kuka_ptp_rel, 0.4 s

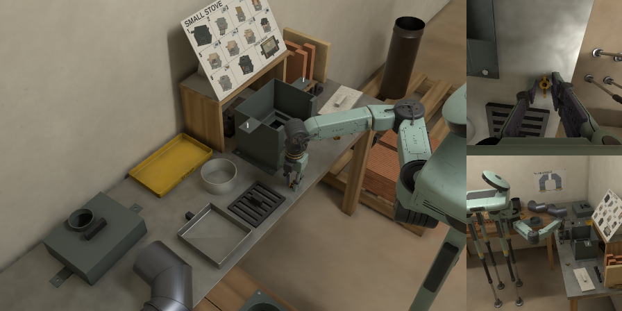R joints 66 91 -94 116 -91 86 132, 662 -62 20, 0 0 -100, -99 -14 0, 27. Torso joints 614. Base. Camera 67 883 1266, 48 -52 -71, -76 -65 -4

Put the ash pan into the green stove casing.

PTP_REL {A1 0.07, A2 0.97, A3 1.39, A4 -0.09, A5 1.49, A6 0.81, A7 -0.23}
